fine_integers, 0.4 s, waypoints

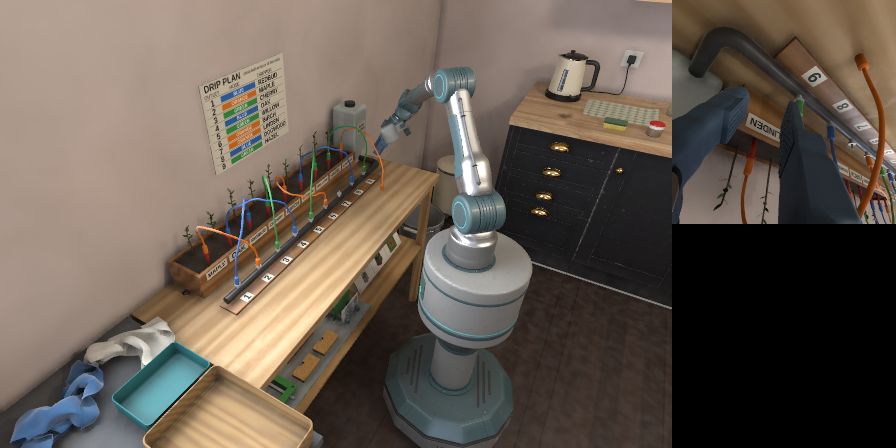R 430 -499 127, 46 15 -88, -22 97 5, 36. Base. Camera 170 1177 1001, 21 -78 -60, -97 -25 -1
42974,-49893,12697,-2814,26291,1450,3614,0,0,0

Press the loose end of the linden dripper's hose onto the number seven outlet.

36041,-46115,8541,-2583,26057,1219,3614,0,-3,-1
